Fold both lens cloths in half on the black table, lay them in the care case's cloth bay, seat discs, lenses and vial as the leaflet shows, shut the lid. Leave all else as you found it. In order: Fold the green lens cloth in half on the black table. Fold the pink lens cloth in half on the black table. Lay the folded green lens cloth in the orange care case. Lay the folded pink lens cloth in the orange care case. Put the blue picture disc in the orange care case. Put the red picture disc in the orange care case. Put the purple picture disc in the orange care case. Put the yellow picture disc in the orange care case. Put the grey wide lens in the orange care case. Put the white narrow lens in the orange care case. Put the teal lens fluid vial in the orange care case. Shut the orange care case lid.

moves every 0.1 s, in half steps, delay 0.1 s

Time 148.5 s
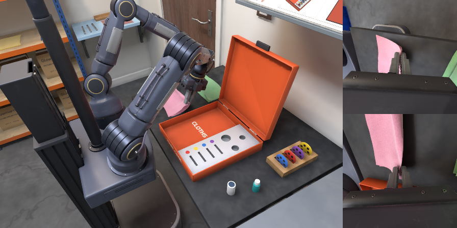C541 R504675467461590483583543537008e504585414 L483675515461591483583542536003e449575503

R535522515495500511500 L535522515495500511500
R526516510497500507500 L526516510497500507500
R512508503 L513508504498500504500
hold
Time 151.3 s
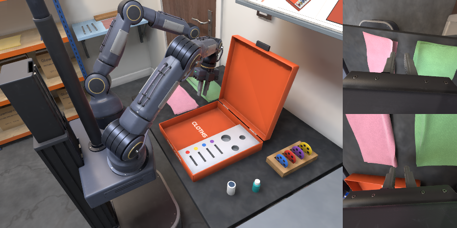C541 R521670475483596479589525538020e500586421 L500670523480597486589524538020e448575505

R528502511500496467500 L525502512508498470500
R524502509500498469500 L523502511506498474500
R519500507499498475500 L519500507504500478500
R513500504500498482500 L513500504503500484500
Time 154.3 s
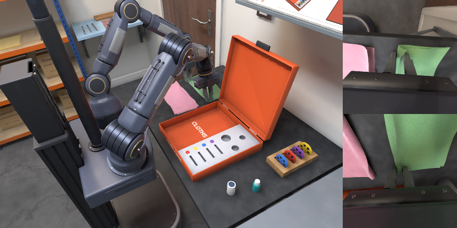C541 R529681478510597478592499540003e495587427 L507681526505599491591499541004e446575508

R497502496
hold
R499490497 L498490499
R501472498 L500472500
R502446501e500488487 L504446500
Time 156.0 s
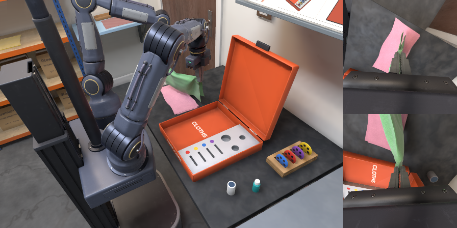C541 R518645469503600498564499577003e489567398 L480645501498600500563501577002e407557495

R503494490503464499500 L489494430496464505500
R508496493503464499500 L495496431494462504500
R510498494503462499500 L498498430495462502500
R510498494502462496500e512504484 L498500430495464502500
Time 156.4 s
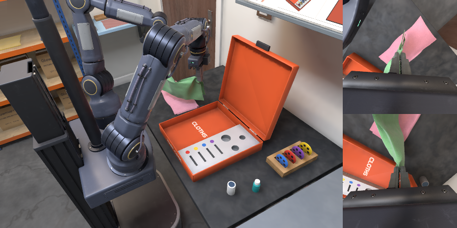C541 R519644467504600501544497590003e490567395 L478643488496600497543504590002e407557494

R508498493502464496500 L500500431495464502500
R508498493504464497500 L502498432494462504500
R507500495504464497500 L500498431494462504500
R509500495502462496500 L500498431495462502500
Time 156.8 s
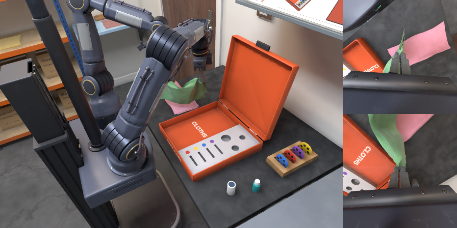C541 R521643466505600505513494599003e492568391 L478644472495600492512509599002e409556490

R509498495502464496500 L499498433495464502500e509496478
R508498493504464497500 L500498431495464502500e509496476
R508498493504462497500 L500498431495462502500e509498476
R509502491504464497500 L500502431494464504500
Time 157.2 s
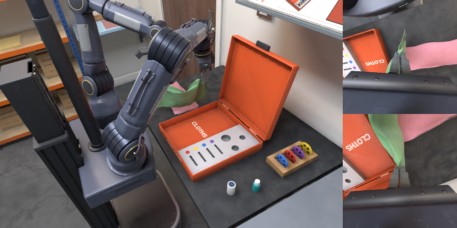C541 R523643465505600508489493599003e493568389 L478643459497599488488512599002e411556487

R511506490504464497500 L503506428494464504500
R516514481505468498500 L511516427498468504500
R521526470506476501500 L517528428501476503500
R524540460508484502500 L521540434505486503500
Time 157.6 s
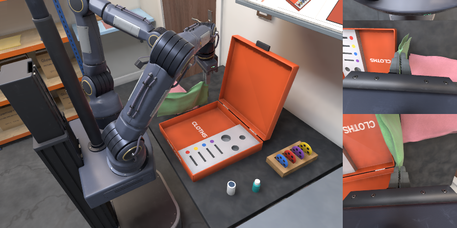C541 R526646462504599513461490592003e495569383 L480646442497599485461513591002e417555477

R525548457510492503500 L524548445507494503500
R525550452509498504500 L526550450509498504500
R524546454511500505500 L524548456511500505500
R522544455513498506500 L522546455513502506500
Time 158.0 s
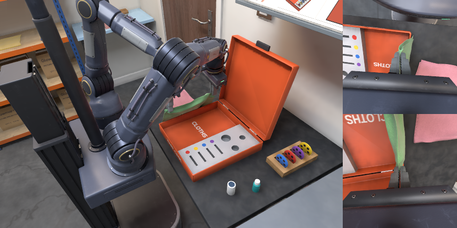C541 R532655453501598519457483589003e497571377 L485655431495599490456507590002e427558467

R521542457513498506500 L521542457513502506500
R519540456513498506500 L521540457515502505500
R518538458514500507500e517524455 L518538458517502506500
R518538458515500505500 L517538459516502508500
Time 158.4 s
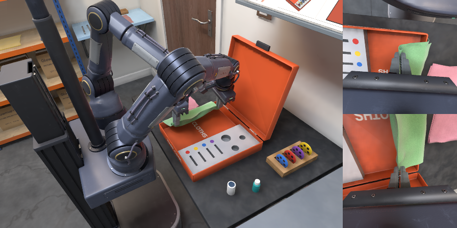C541 R537666443495596529457472586003e500575366 L490666420490599502458494590002e440566450

R518536462515498505500 L516536463514500507500
R513530469513498506500 L513530469513500506500
R512528470513498506500 L512528470514502507500
R511526472513498506500 L511528472514502507500
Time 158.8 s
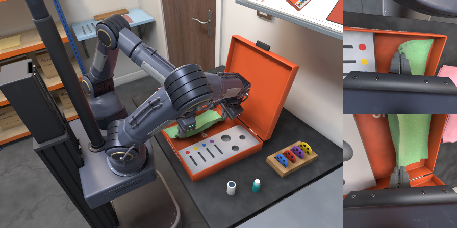C541 R540673435491592538458462582003e503579360 L494673413485598512459483589002e446573441

R510524474513500506500 L510526474513502506500
R506516483509500504500 L506516483510500503500
L501506494
L497500501500500500500
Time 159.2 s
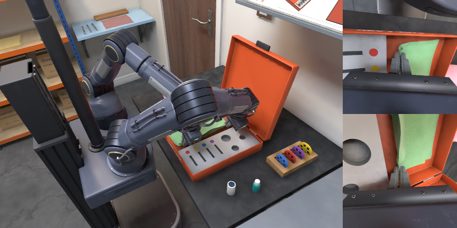C541 R543678430487588546459453578003e506585354 L496678407481596522460472588002e451582431

R497498501
hold
hold
hold
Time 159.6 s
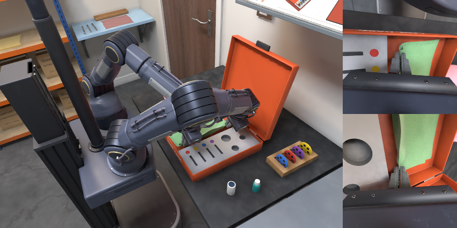C541 R543678430487588546459453578003e506585354 L496678407481596521461473588002e451582432

R498498504 L498498504
hold
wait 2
R497498501500500500516 L497500501500500500516
hold
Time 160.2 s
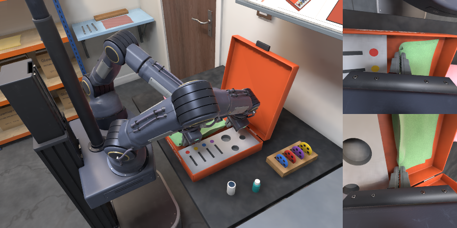C541 R543678430487588546459453578003e506585354 L496678408481596521461473588002e451582432

hold
L497498501
hold
hold
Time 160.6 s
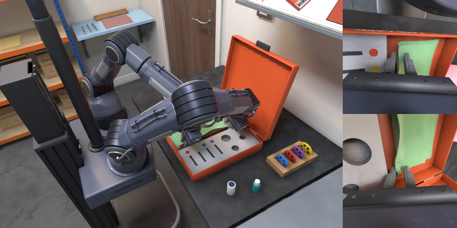C541 R543678430487588546459453578019e506585354 L496678408480596521461473588018e451582432

R498490499 L498488499
R498472495 L501470498
R498454495496500498500 L499454502498502499500
R496446500493502497500 L493446510493502497500
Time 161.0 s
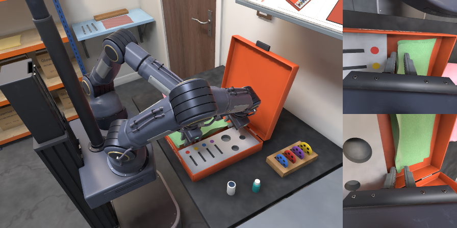C541 R543673429487588545459454579019e503582354 L497673408481596521461473588018e450580433

R488448516487506494500 L482446524486504493500
R477456533478510491500 L468456543477506489500
R471460546472514489500 L458462560470508488500
R471466551471516491500 L453466570470512488500
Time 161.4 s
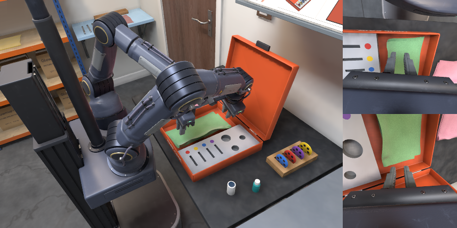C541 R539663435496595532462469587019e497573362 L491663416488599505464491593018e440566449

R471472546473520491500 L454470578477518489500
R473478542476526495500 L457478586486524493500
R475484537481532498500 L458486591493528497500e448476575
R478492532487534500500 L461492594499532497500
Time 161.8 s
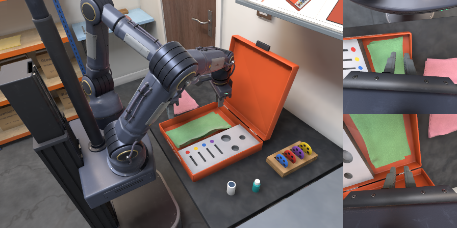C541 R535658444503599516476485596019e495570372 L483658432494600494477504597018e430559466

R479496530490536502500 L465496596504534497500
R479498530491534500500 L468498593505534498500
R478500527491534500500 L474498592504534500500
R478500527493536501500 L479500590504536500500
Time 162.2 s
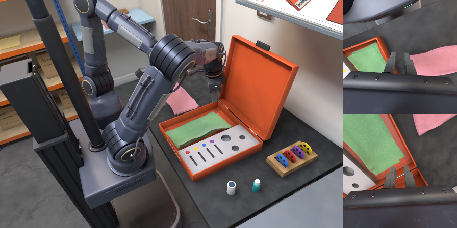C541 R530658451506600506505494600019e494569383 L475658455495600497505503600018e418556482

R478504527494536504500e507506532 L484504588505536498500
R479506525496536503500 L491506582504536497500
R480508524496536503500 L499508580503536499500
R478510523496536503500 L504510575503536499500
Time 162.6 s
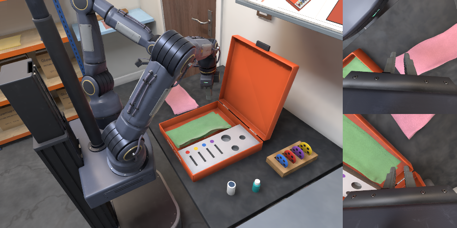C541 R526659457505600501532498595019e495570390 L473659473495600500532501595018e413556489

R478514523499536502500 L508512575501536498500
R478514523500536500500 L513514570501536498500
R479514521499536502500 L516514568501536498500
R478516523501538503500 L521516568501538498500
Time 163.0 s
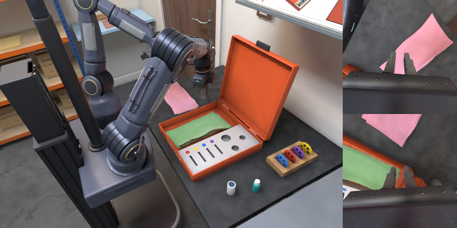C541 R521663462503600498557500582019e494570396 L476662489497600501557501582018e415558493

R479516521502536501500 L522516564499536497500
R478518518502534501500 L523518562499536497500
R478518518502536501500 L523518562501536498500
R477516520502536501500 L523518562501536498500
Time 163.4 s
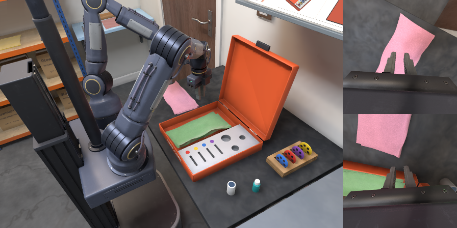C541 R517666466502600499575499567019e493571400 L481666501498600501575501566018e419559496

R479516521502536501500 L523516562499536497500
R480516519504534502500 L522516560499534497500
R484514515502528501500 L519512547501528498500
R487510509501520503500e503506512 L513508533501522498500
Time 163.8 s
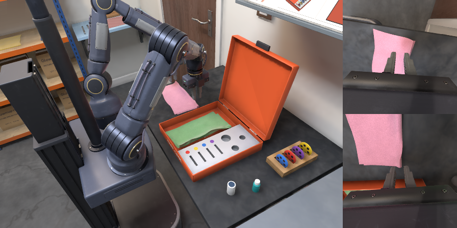C541 R513670471501600500590499543019e491571407 L487670516499600500590500543018e427563502

R493504505502512501500e506506505 L507504519501514498500
hold
R496498498500500500500 L500500500500500500500
L498498499
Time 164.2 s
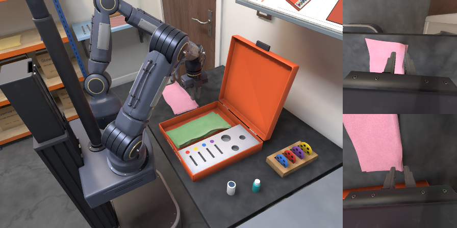C541 R512671471500600500593500538019e492572407 L488671518500600500593500537018e428564503

L498498499
hold
hold
R501500498 L500498496
R500500496
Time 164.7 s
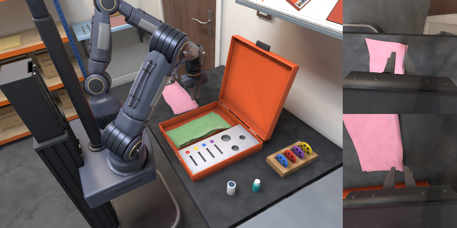C541 R512671471500600500592500538019e492572407 L488671518500600500593500538018e428564504

hold
R499498497
hold
R500500500500500500522 L500502500500500500522
R500514500 L507516503
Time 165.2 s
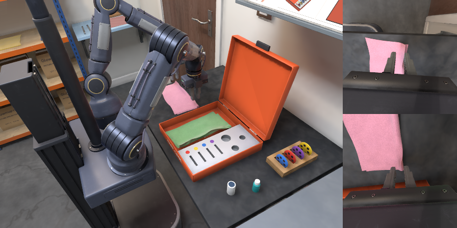C541 R512671471500600500592500538019e492572407 L488671518500600500593500538018e428564504

R501528498 L514530509
R501536498 L514536509
R501534498 L510534507e533514500
R499528497 L505530503e527512500
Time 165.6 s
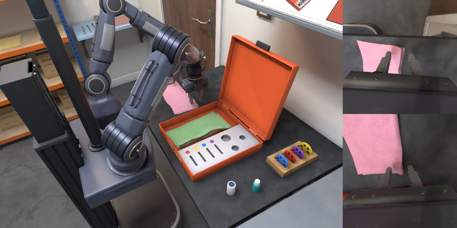C541 R513678471500600500592500538041e494574410 L491678520500600500593500538040e435567505

R499524497 L503526499
R498514499 L498514499
hold
hold
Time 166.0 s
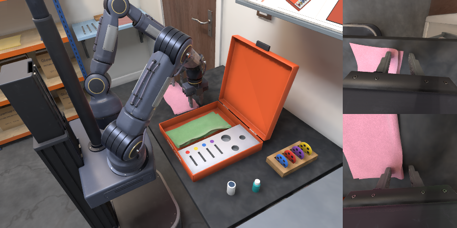C541 R513681471500600500592500538041e494576411 L491681520500600500593500538040e437568505

hold
R499500497500500500460 L498502499501500498460
hold
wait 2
R500500500
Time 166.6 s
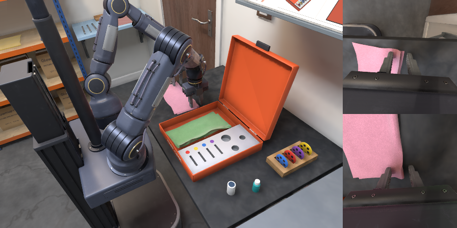C541 R512681471500600500592500538027e495576411 L491681520500600500593500538016e437568505

hold
hold
hold
R495490497 L495494497
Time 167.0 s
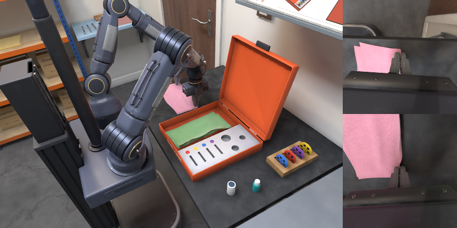C541 R513681471500600500592500538003e494576411 L491681520501600500593499538003e437568505

R489472495 L487476494
R482452491 L482452491
R477434489 L477434489
R477428489500496500500 L473426483500496500500
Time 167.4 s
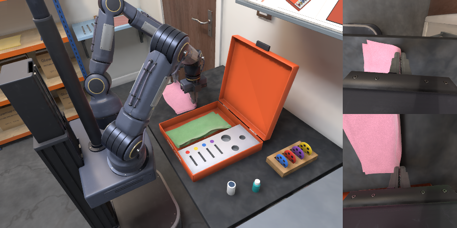C541 R510674470500600500592500538003e492573408 L489674519501600500593499538003e432566504

R486428489500490500500 L471426477499490502500
R498428490500482500500 L473430469501480503500
R511430492498472499500 L474432461501472503500
R521436493498466499500 L475436455501466503500
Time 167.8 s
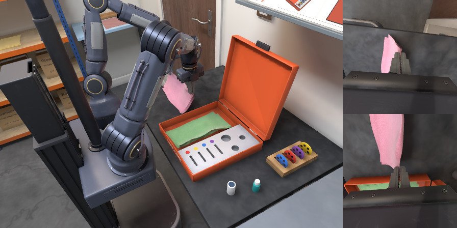C541 R509657468501600500586500550003e487567399 L482657513500600501586500550003e415560499

R523446493498464499500 L477444451501464503500
R523454493499464497500e511502486 L481454451499464502500
R522464495499464497500 L485464448499464502500
R520472496501464498500 L487472445499462502500
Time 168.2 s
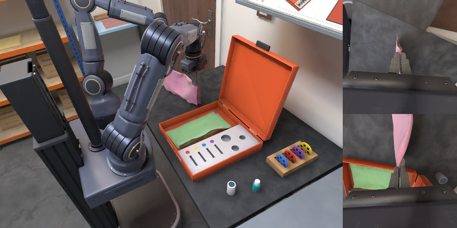C541 R514646467502600499570499572003e488566396 L478647502498600501570500571003e407558497

R517480497501464498500 L491478440496462503500
R513486495502464496500 L495486437495464502500
R513492495502464496500 L497494437495464502500
R509496495502464496500 L499498437496464503500
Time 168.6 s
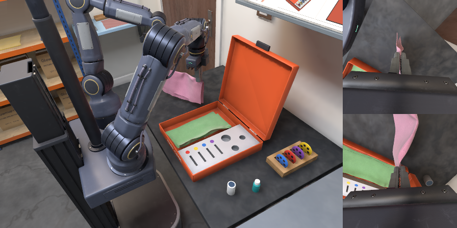C541 R518643466504600501548497588003e490567394 L477644489497600498548503588003e405557496

R509498495502464496500 L500498436494464504500
R509498495504464497500 L501498434494464504500
R509498495504464497500 L500498436495464502500
R511498496504464497500 L501500434495464502500
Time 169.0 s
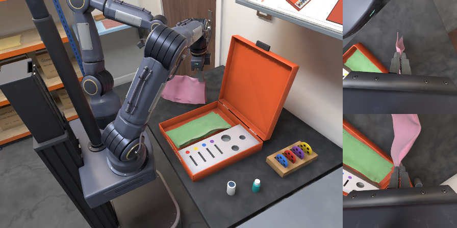C541 R520643466505600504522495597003e491567391 L477644476496600494522507597003e408557494

R509500495501464498500 L501500434495464502500
R509500495501464498500 L499498433494462504500
R509498495504464497500 L500498436494462504500
R509498495504464497500 L500500436495464502500
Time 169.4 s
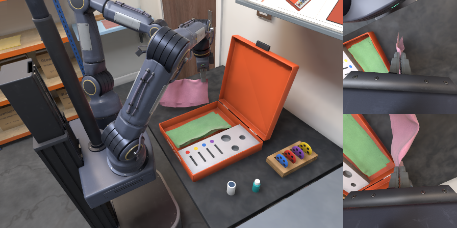C541 R522643465505600507498494600003e492568390 L477644463496599489498511599003e410557492

R508498497502464496500 L500500436495464502500
R509502495502464496500 L502502432495464502500
R511506490504464497500 L505506429496464503500
R518516482505468498500 L509514431498468504500e528498460
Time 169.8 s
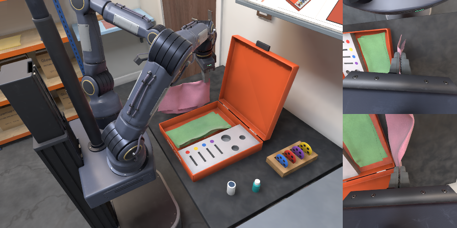C541 R525644464505599510468492594003e494569386 L478644447498599485468513594003e414556486

R522526473506476501500 L514526434501476503500
R525538463508486502500e518512462 L521538439505486503500
R525546457510494503500 L526548446507494503500
R525550452511498505500 L526552450509500504500
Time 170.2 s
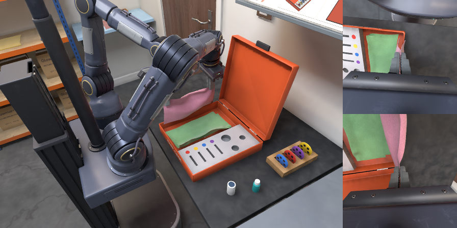C541 R529651458503599516457487589003e496570381 L482651435497599487457510590003e421556478

R524546456511498505500 L524548456511502505500
R521542457511498505500 L520542459511502505500
R518540458513498506500 L518540458513500506500
R518538458514498507500 L518540458514500507500
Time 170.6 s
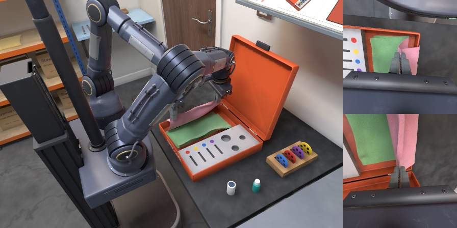C541 R535662447497597525456476587003e499573371 L488662424492600497457499590003e437562462

R519538456514500507500 L519540456516502508500
R518536458514500507500 L517536459515502505500
R516534461515498505500 L516532463515502505500
R514528467513498504500 L514528467514502507500
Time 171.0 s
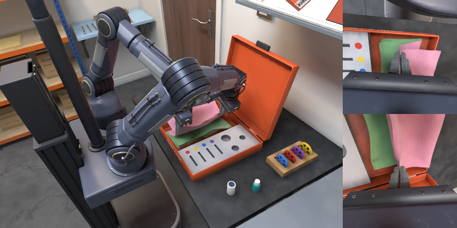C541 R540670437492593536457464583003e502578362 L492671415486599509459486590003e446570448

R513526469513498506500 L515526469514502507500
R511522472513498506500 L511522472514500507500
R512518475513500506500 L509520476513500506500
R508512484509500504500 L506514483509502504500
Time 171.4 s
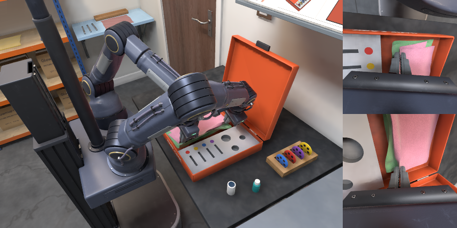C541 R542675432488589544458456579003e504582357 L495675409482597519460475588003e451577439

hold
hold
hold
R498498499
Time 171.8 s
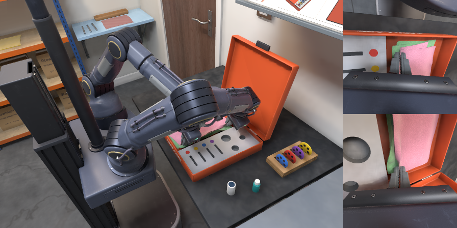C541 R543676430487588546459453578003e505584354 L496677408481596521461473588003e453581436

R498498499
hold
L496498503
hold
hold
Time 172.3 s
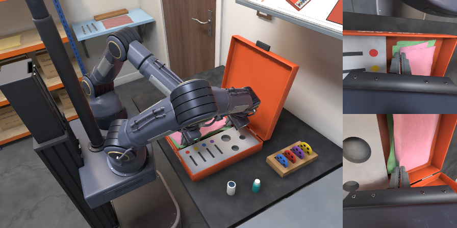C541 R543676430487588546459453578003e505584354 L496677408481596521461473588003e453580436

L499500502
R497498501500500500520 L499500502500500500519
hold
hold
